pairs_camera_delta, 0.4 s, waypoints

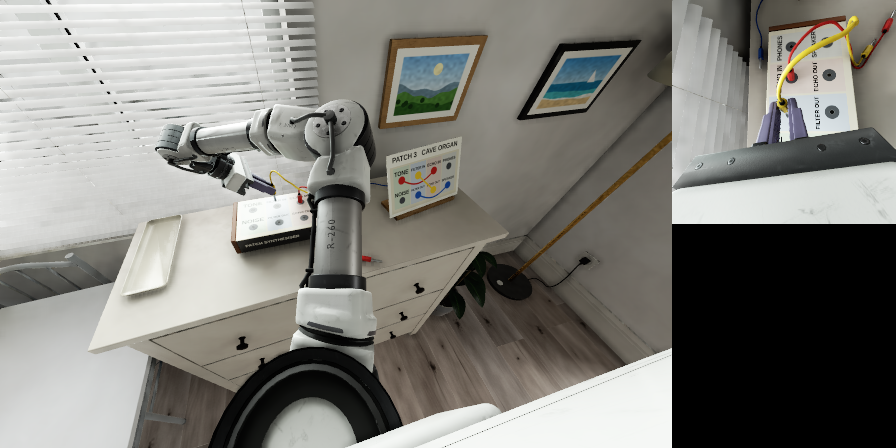R -185 -100 625, 63 28 72, 42 66 -62, 13. Base. Head -15 47. Camera 506, 0 -69 -73

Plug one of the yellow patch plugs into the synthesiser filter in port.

position x=+0 y=+7 z=-1 rotation rx=-0.1 ry=-0.1 rz=+0.2 grip=-12 | base forward=+0 left=+0 turn_left=+0.0 | head pan=+0.1 tilt=+0.0
